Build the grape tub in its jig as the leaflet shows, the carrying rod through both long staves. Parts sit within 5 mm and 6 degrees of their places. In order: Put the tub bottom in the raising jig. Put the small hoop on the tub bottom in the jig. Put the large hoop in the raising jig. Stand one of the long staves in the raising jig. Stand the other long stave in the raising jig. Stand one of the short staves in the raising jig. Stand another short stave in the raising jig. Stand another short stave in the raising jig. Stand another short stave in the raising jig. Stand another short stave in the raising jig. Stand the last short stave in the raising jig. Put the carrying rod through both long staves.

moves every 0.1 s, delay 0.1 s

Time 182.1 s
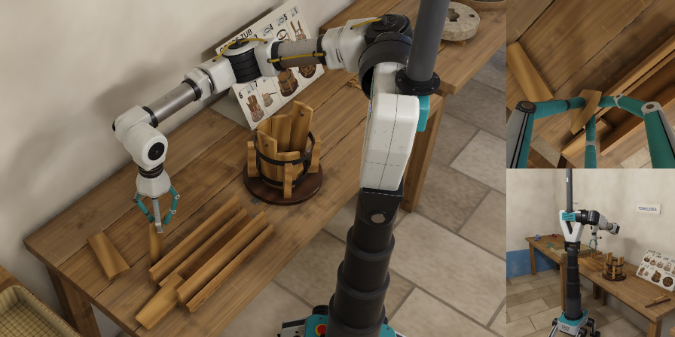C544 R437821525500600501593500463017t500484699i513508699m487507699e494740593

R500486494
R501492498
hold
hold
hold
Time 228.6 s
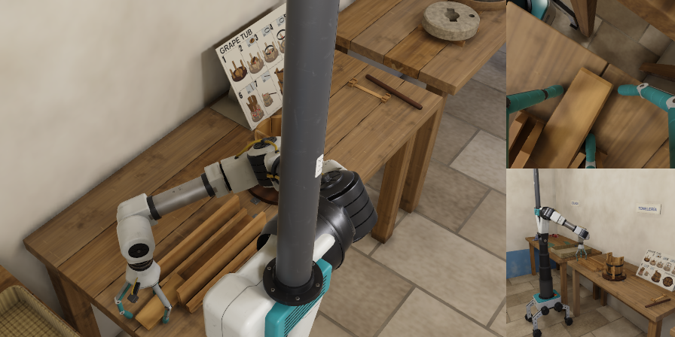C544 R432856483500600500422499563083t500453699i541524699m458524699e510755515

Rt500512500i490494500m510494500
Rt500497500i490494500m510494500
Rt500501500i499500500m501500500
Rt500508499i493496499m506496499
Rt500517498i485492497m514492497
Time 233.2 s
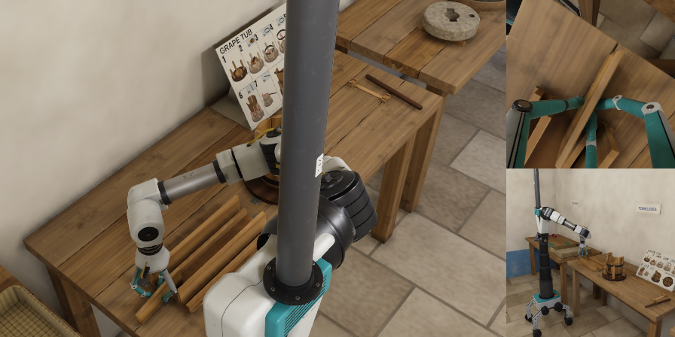C544 R438851490500600500422500563009t500484698i506506695m494506695e517751520

Rt500513496m504493498
Rt500514496i495492498m505492498
Ri496491498m505491498
hold
R501499499
Rt500513496i496490497m504490497
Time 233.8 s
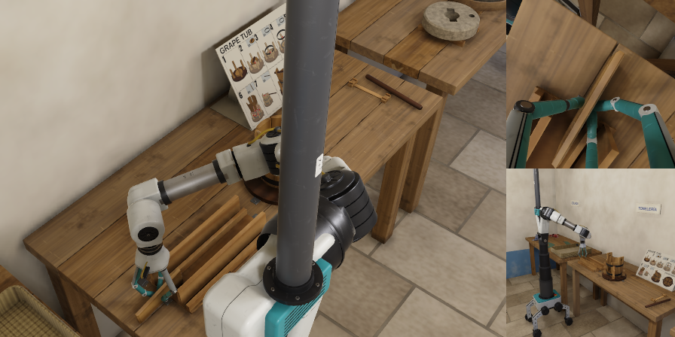C544 R438850490500600500422500563008t500484698i506506697m494506697e517751520

hold
hold
R500493499i497490498m503490498
R500486499
R500473499
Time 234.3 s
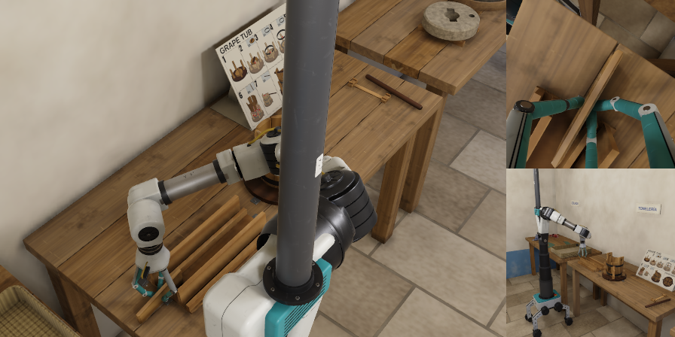C544 R438849490500600500422500563008t500483699i506505697m494505697e517750520

R499464499i498490497m502491497
R495459504
R489462510499500500500m501490498
R479471524498500501500
R470483535497500501500
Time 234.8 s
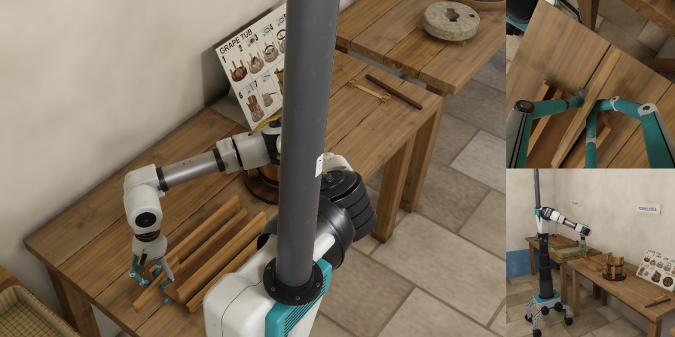C544 R436836492499600500422500563009t500483699i506505696m493504697e517744523

R463492544497500502500i500490498m501491498
R460498546497500503500
R464507542498500503500
R470516534t500513496i492494496m509494496
R479528523499500502500
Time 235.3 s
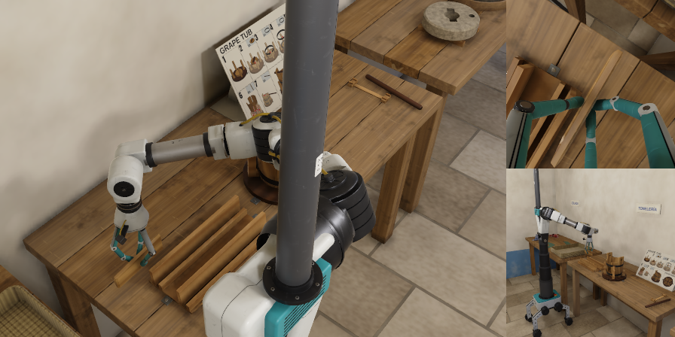C544 R420836511497600495422500563008t500483699i506505696m494505697e509743521

R486535513
R492533507
R496525503
R498515501
hold
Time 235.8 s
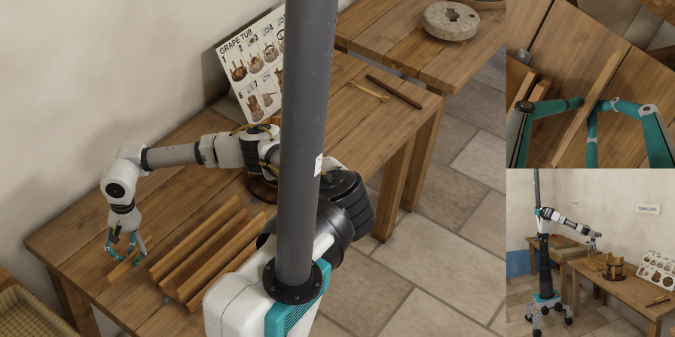C544 R416847515496600494422500563008t500484699i505506696m495506696e504748517

hold
hold
hold
R501501499
R501505499
R501508499
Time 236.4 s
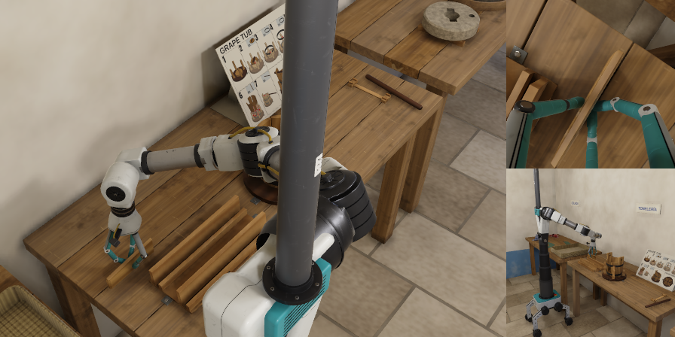C544 R416849515496600495422500563008t500484699i505506696m495506696e504749517

R500508498t500509497i495495497m505495497
R500505498t500503499i498498499m502498499
Rt500499500i501500500m499500500
Rt500499500i501500500m499500500
Rt500499500i502501500m498501500
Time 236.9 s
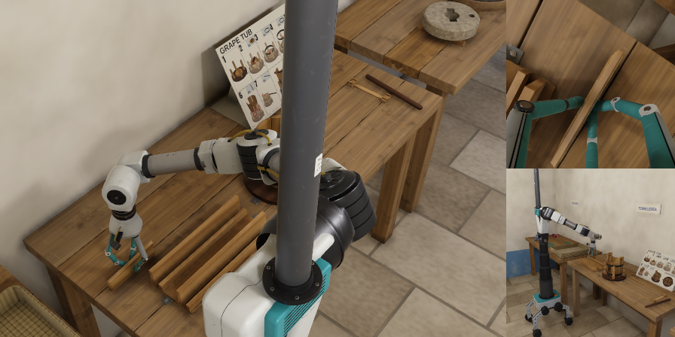C544 R416852515496600495422500563011t500482699i506506696m494506697e504750516

Rt500498500i502501500m498501500
Rt500494500i508504501m492504501
Rt500494500i510504502m490504502
Ri509503502m491503502
Ri506502502m494502502
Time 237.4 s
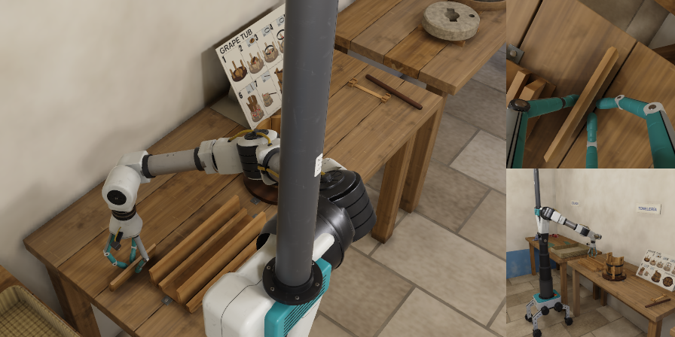C544 R416852515496600495422500563030t500475699i517511698m484511698e504750516

R500499499t500498500i505502501m495502501
R502499501
R504498504501500499500
R509497509502500498500m499500500
R512496514503500498500
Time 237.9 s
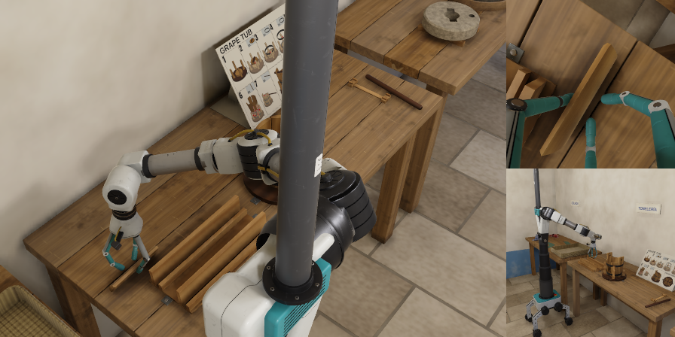C544 R417852516496600495422500563038t500473699i521513699m479513699e504750516

R515496517504500497500
R516496518504500497500
R513496515
R510497510502500498500
R506498506
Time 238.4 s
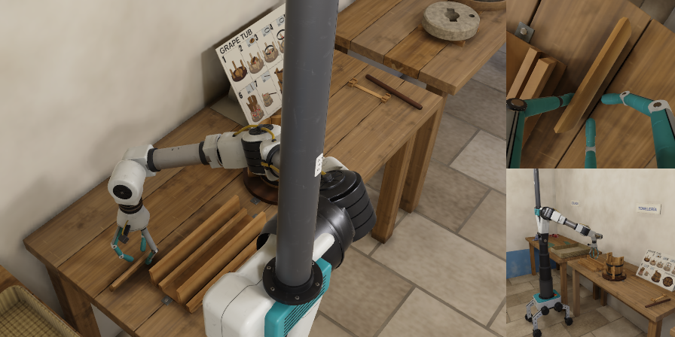C544 R422851523499600499422500563039t500473699i521513699m478513699e507748518

hold
hold
hold
hold
R502498503t500502500i499499500m501499500
R503498507500501500500t500501500i498498500m502498500
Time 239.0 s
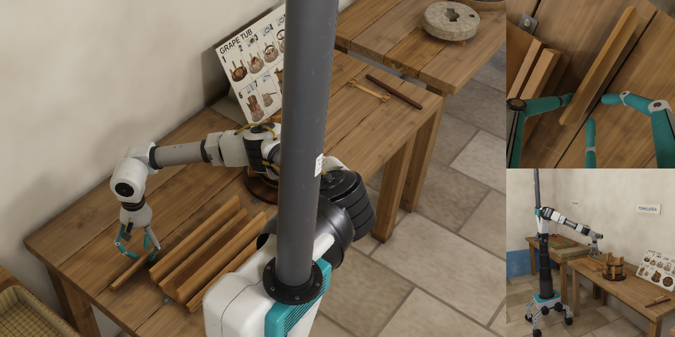C544 R424851525500600500422500563038t500473699i521513699m478513699e507747518

R505498511t500506499i492495498m508495498
R505499512t500499500i500500501m501500500
R503499509501501500500t500505499i495497499m505497499
Rt500500501i504502501m496502501
Rm497502501
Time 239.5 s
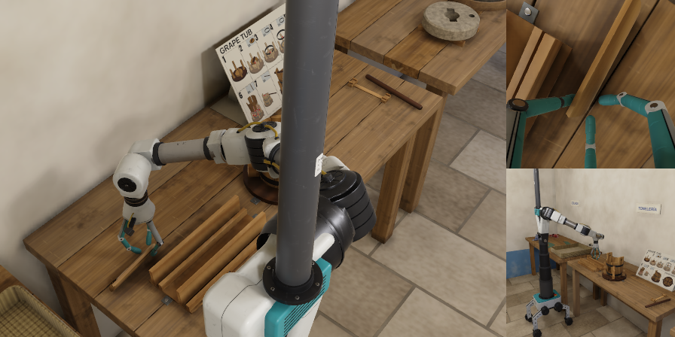C544 R425851529500600500423500564027t500477699i516509699m484509699e508747519

Rt500500501i499500501m501500501
Rt500507500i491495500m508496500
Rt500512500i489494500m511494500
Rt500512500i495497500m504497500
R501498498t500502499
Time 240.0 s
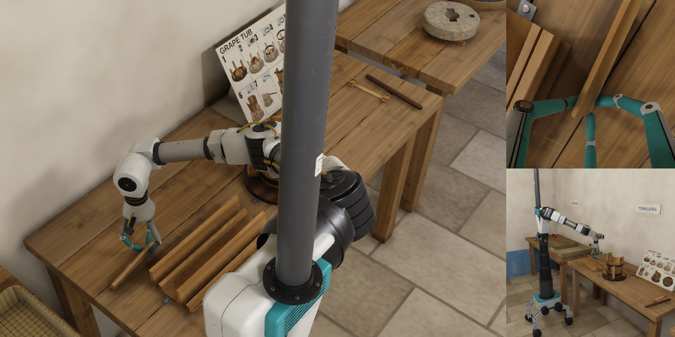C544 R425851529500600501423500564016t500484701i511507700m488508700e508747519

Rt500505497i493494497m508494496
Rt500510495i486490493m516490493
Rt500514495i484489492m518489492
Rt500515495i489490495
Ri494490497m512489494
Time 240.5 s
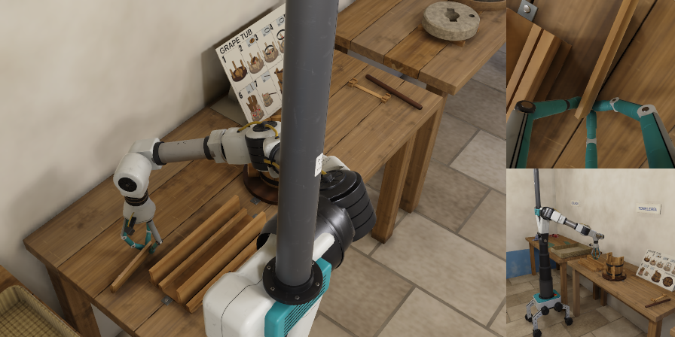C544 R425851529500600501423500564009t500484699i504506697m493507698e508747519

Rt500509497i500493499m503491498
hold
Rt500511497i500492499m502490498
Rt500513496i500493499
hold
R500497498t500509497i504495500m499492499
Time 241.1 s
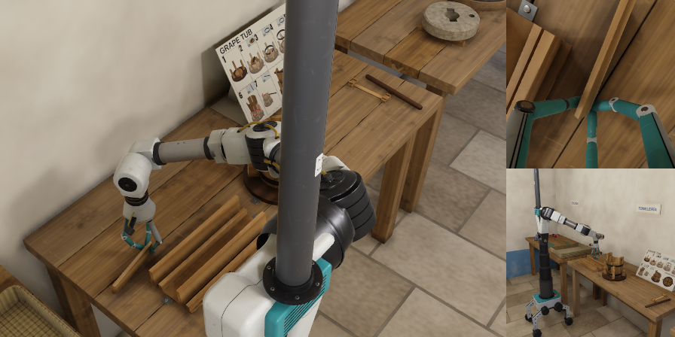C544 R425851529500600501423500564009t500483699i505505697m494506698e508747519

R499494498t500507498i504496501m498494500
R498488496t500506498i504497501m497495500
R496481494i503498501m497496500
R494473491
R491467487t500506499
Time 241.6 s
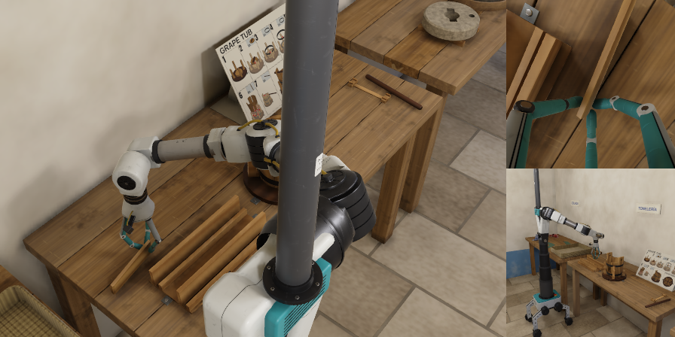C544 R424847528500600501423500564013t500483699i508505699m490506699e509745520

R487463483t500505499i500497499m502498499
R483460478i498495498m504501499
R479461472
R475462468499500500500t500503499i497496498e481493496
R473467465i496497498m501500500e478494494
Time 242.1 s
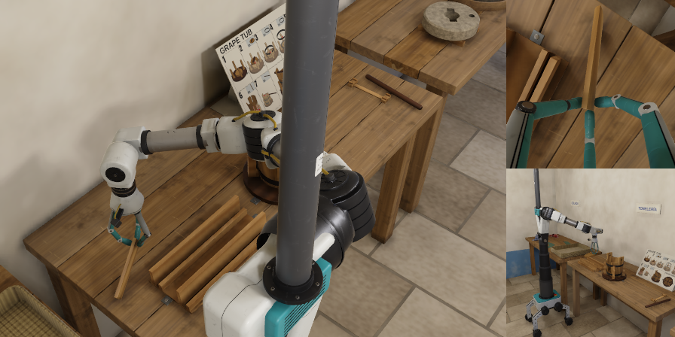C544 R417831519500600501423500564012t500485699i512506699m491504698e504739521

R473470464e475495492
R476473468m500499500
R481475474
R487477482
R494481490
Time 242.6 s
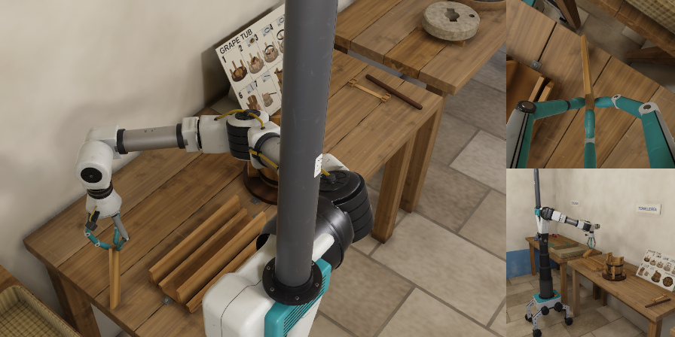C544 R408821508500600500423500564012t500485699i511506699m491504698e496737518

R498487495
R499492498t500502499i496498498m500499500
hold
Rt500501500i497497499m501501500
hold
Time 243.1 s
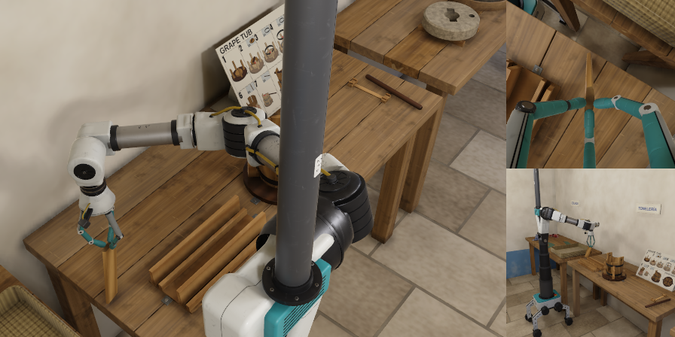C544 R407817507500600500423500564010t500486699i509505698m491504698e495735519

Rt500501500
R501499499t500502500m501500500
R502500502501501500500
R504502506501502500500
R506504512500504500500i498498500m501500500
R508506517500505500500
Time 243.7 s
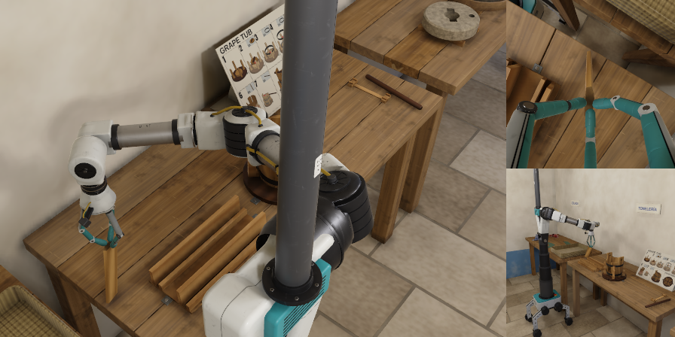C544 R408818509500600500424500565009t500486699i508506698m493504698e496735519

R511508521500506500500
R513511524500507500500
R516515526500508500500
R518518527500509500500
R520521526500510500500t500502500i498498499m501499500
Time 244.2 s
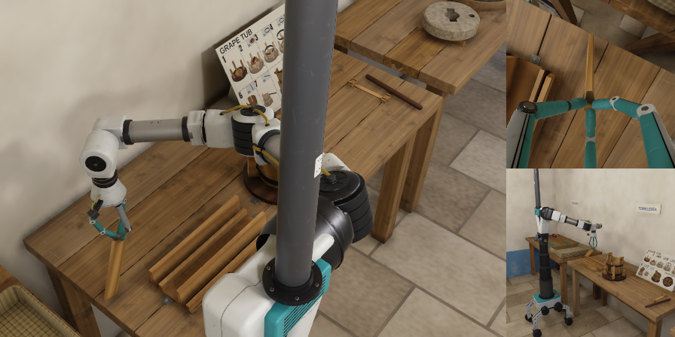C544 R413823519500600500431500573007t500487699i507505699m493504698e502737521

R521523524501510500500t500502500
R522525521501510500500t500502500
R522527518501510500500i498499500m501499500
R521528515500509500500t500500501i502501502m498501502
R517524511500508500500t500501500i499500500m501500500
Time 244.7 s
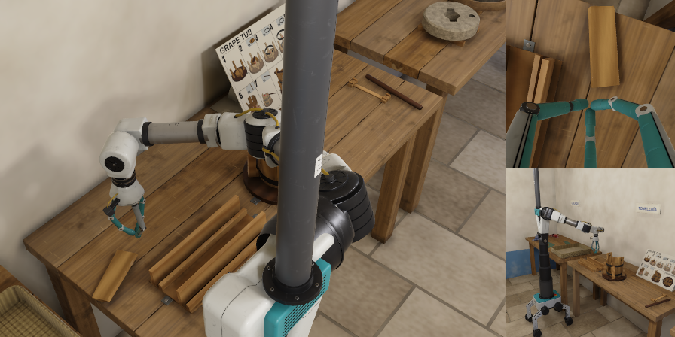C544 R422834528500600500442500582004t500489699i506504699m493503699e509741522

R511515506t500501501i503501501m498502501
R505506501t500501500i502501500m499501500
R502501499
hold
hold
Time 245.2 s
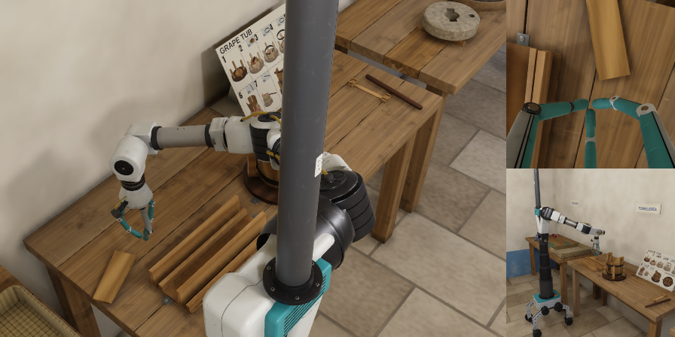C544 R425838530500600500446500584006t500491699i508505699m492505699e510742522

hold
R500491498
R500480498
R500462499
R500445499
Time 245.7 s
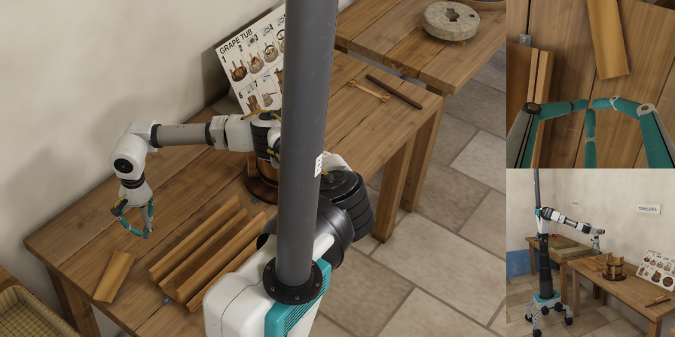C544 R425833530500600500446500584006t500491699i508505699m492505699e511740523

R500430498
R500423498
R500422498
R500427498
R501441498
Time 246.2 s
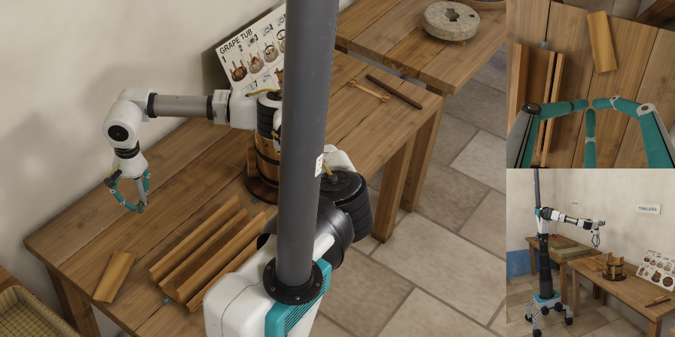C544 R424804530500600500446500584006t500491699i508505699m492505699e514728528

R501458498
R500475498
hold
hold
hold
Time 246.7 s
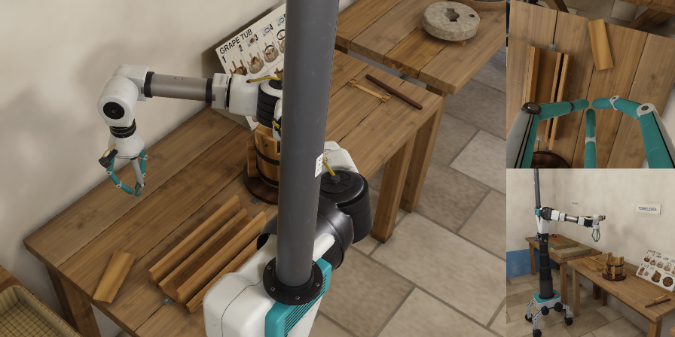C544 R425793530500600500446500584006t500491699i508505699m492505699e514723529

hold
B497503500
B488512501
B478524501
B470533502
B467535502
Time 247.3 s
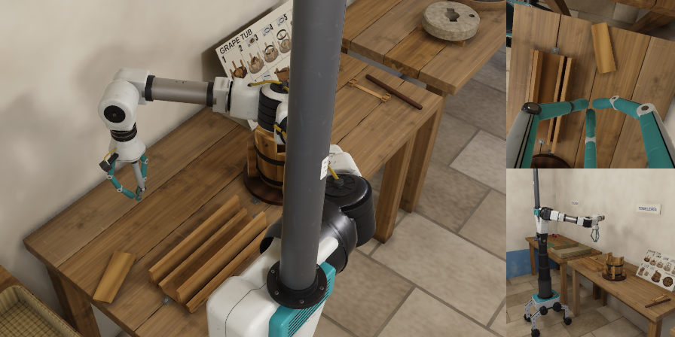C544 R426794522500600499446501584006t500491699i508505699m492505699e513723516

B470531502
B480520501
B492507500
hold
hold
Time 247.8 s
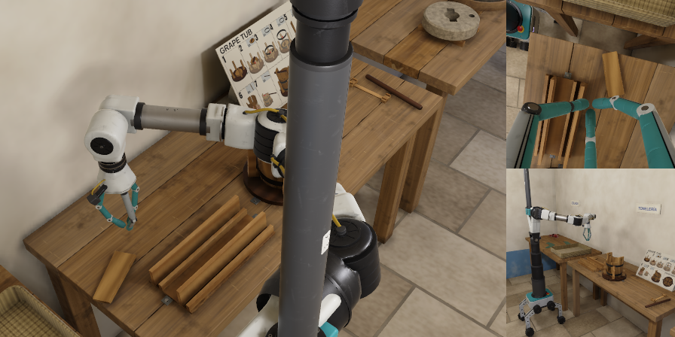C544 R424793502501600501445500584006t500491699i508505699m492505699e514723504

hold
hold
hold
hold
hold
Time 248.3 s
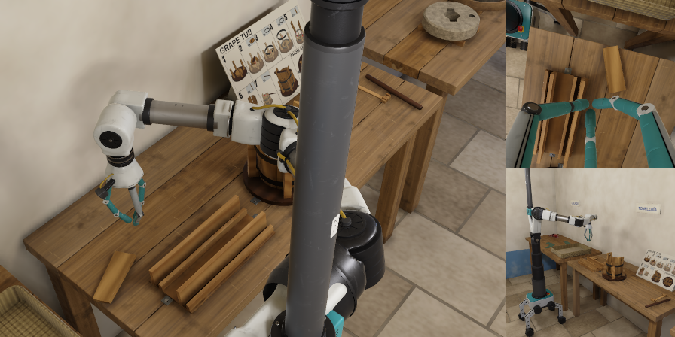C544 R425794505500600500445500584006t500491699i508505699m492505699e514723504

hold
hold
hold
hold
hold
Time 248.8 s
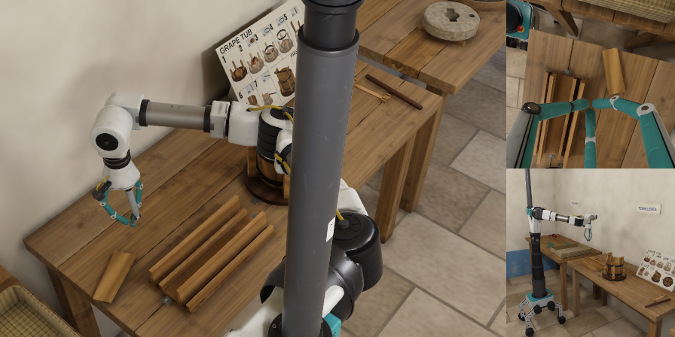C544 R425793505500600500445500584006t500491699i508505699m492505699e514723504

R500499498500501500500
R499502499500505500500
R497507500500512500500t500497500i503502500m497502500
R495517502500524500500t500491500i508504500m492505500
R492525503500536500500t500486500i512507500m488507500
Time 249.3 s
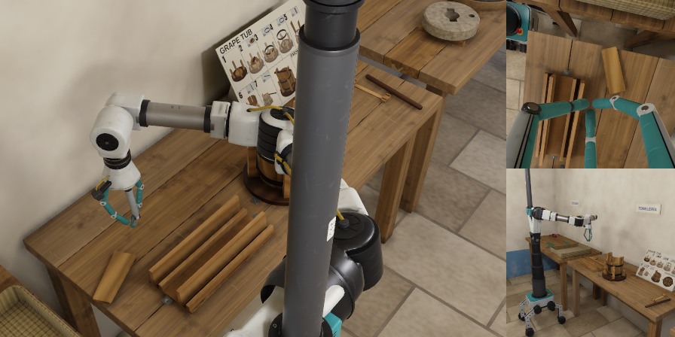C544 R425796505501600500455501589014t500486699i512507699m488507699e513724504

R490533504500547500500t500484500i514508500m486508500
R488538505500554500500t500484500i514509500m485508500
R488541506500558500500t500484500i514509500m485508500
R487542506501559501500t500484500i515508500m485508500
R487542506501560501500t500484500i515508500m485509500
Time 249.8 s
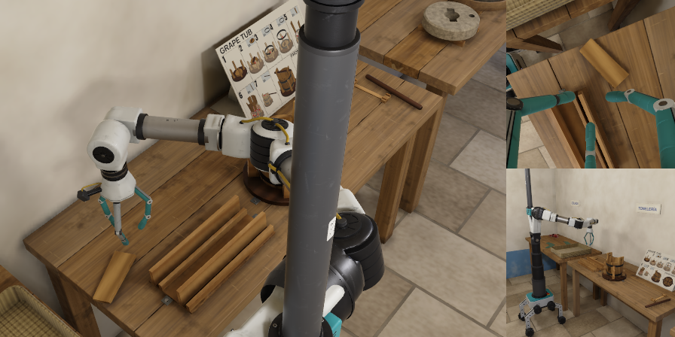C544 R420811508500600499527501596068t500459699i535520699m465520699e508732500

R487542505501560501500t500484500i515508500m485509500
R487541506501560501500t500489500i510506500
R487542506500560501500
R487542506500560501500
R488542505501560501500
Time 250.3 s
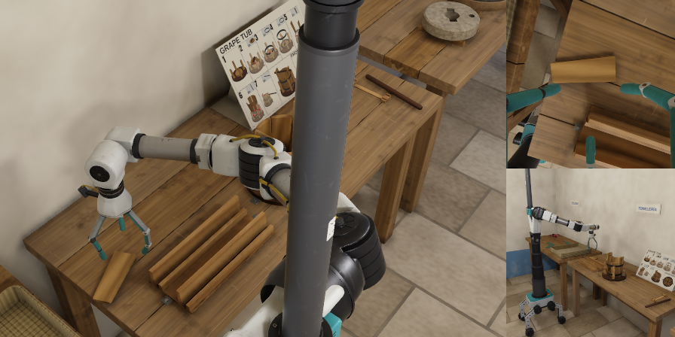C544 R415827511499600499586501551102t500442700i550529699m450529699e501741495

R488539505501556500500
R490535504501551500500
R492527503501540501500
R495519502501528501500
R497510501501516501500
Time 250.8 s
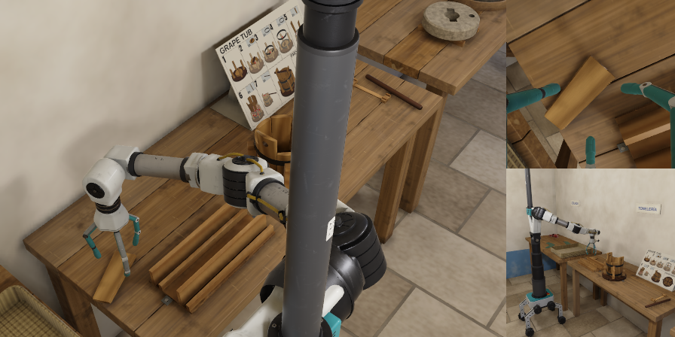C544 R410842513499600500598501482102t500442699i550529699m450529699e494746488

hold
hold
hold
hold
R501504498
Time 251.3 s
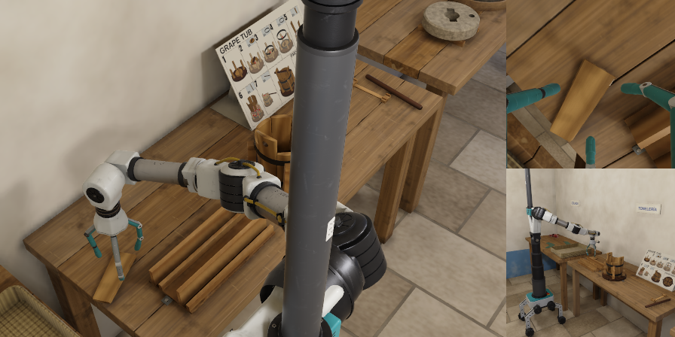C544 R409844514498600500596502473102t500442699i550529699m450529699e494747488

R501511498
R501519498
R500524498
R500525497
R500522498
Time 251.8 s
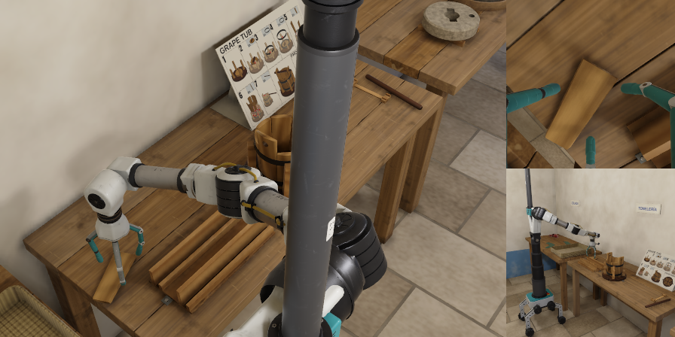C544 R410852513498600500596502473102t500442699i550529699m450529699e491750485

R500515498
R500510498
hold
R501501498
hold
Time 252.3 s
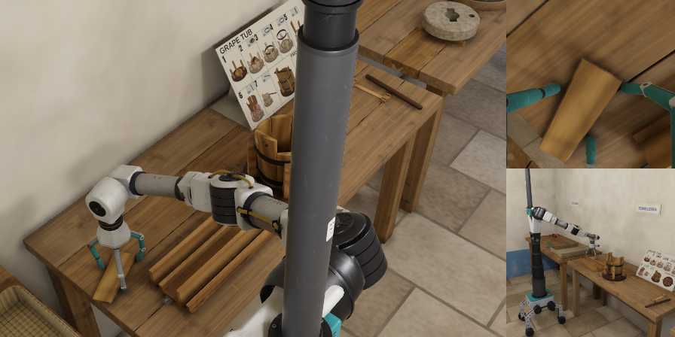C544 R409856513498600500596502473102t500442699i550529699m450529699e489751482

Rt500503500i497498500m503498500
Rt500508500i492496500m507496500
Rt500512500i489494500m511494500
Rt500512500i489494500m511494500
Rt500505500i489494500m511494500
Rt500498500i490493501m500500501
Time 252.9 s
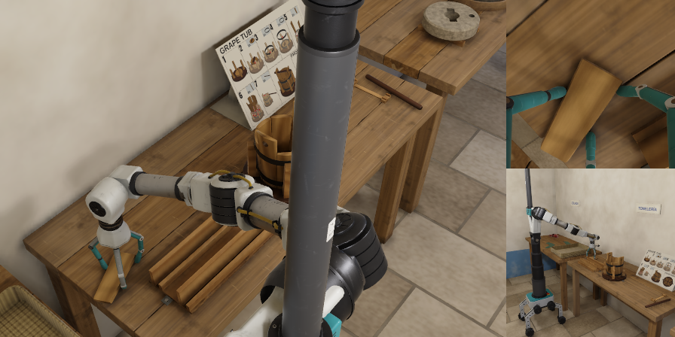C544 R409856513498600500596502473082t500453700i541525699m459524699e489751482

Ri490493500m498500500
Ri490493500
Rt500505499i497497499m505497499
Rt500512498i491494498m514492498
Rt500518498i484489496m522487497
